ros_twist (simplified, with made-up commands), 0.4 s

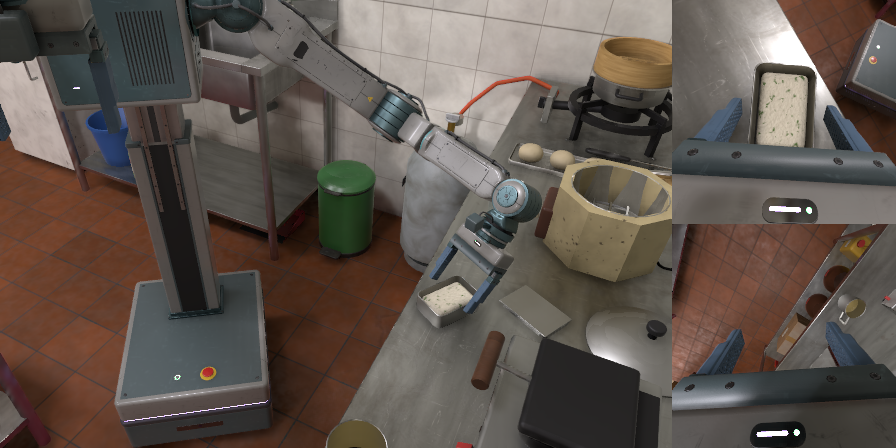R 721 66 546, 0 0 -100, 0 100 0, 94. L 535 605 48, 20 -54 -82, -94 -35 0, 94. Camera 1233 258 793, -78 13 -62, 16 99 0

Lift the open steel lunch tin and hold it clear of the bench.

right_twist: {linear: {x: 0.000, y: 0.000, z: 0.000}, angular: {x: 0.00, y: 0.00, z: 0.00}}
right_gripper: {position: 0.094}
left_twist: {linear: {x: 0.003, y: -0.006, z: -0.013}, angular: {x: 0.02, y: 0.00, z: 0.00}}
left_gripper: {position: 0.054}
